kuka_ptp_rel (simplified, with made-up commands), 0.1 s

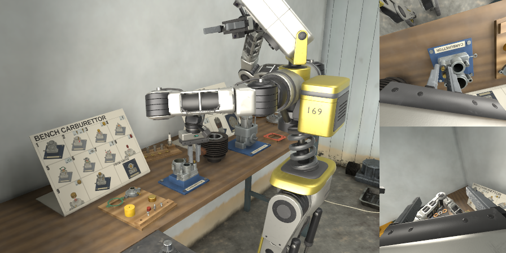R joints 82 10 -30 128 -112 72 44, 294 82 1421, 27 96 -7, 95 -27 -15, 110. L joints 87 39 -108 115 -100 73 -134, 370 129 923, 0 0 -100, 53 85 0, 18. Torso joints 482. Base. Camera -371 1106 1482, 58 -75 -33, -79 -61 -2

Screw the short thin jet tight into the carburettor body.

R: PTP_REL {A1 0.02, A2 -0.01, A3 0.00, A4 -0.07, A5 0.02, A6 -0.01, A7 -0.04}
L: PTP_REL {A1 -0.62, A2 0.33, A3 0.88, A4 0.16, A5 -0.29, A6 0.63, A7 11.10}
L: GRIP(22.8)
